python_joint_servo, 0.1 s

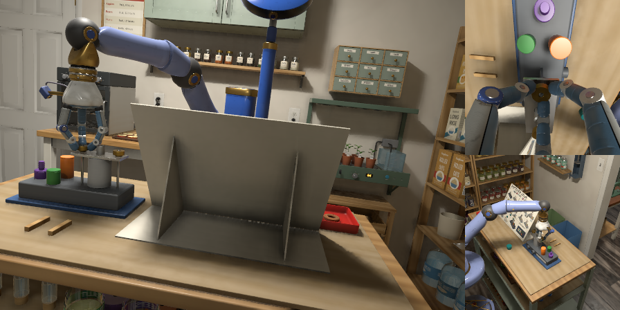R joints -14 44 -37 50 25 93 171, 628 -14 156, -1 1 -100, -100 8 1, 21, tips 0 -19 146, 14 9 146, -16 11 147. Torso joints 500. Base. Camera 1144 658 313, -87 -45 -18, -47 88 11
arm.servo_j([-0.252, 0.768, -0.650, 0.871, 0.439, 1.619, 2.990])
arm.gripper.move(0.021)
arm.move_thumb(0.000, -0.019, 0.146)
arm.move_index(0.014, 0.009, 0.146)
arm.move_middle(-0.016, 0.011, 0.147)
torso.move(0.500)
base.move(0.000, 0.000, 0.000)

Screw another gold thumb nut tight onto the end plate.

arm.servo_j([-0.256, 0.764, -0.644, 0.866, 0.426, 1.620, 2.951])
arm.gripper.move(0.022)
arm.move_thumb(0.000, -0.020, 0.147)
arm.move_index(0.015, 0.010, 0.146)
arm.move_middle(-0.017, 0.012, 0.147)
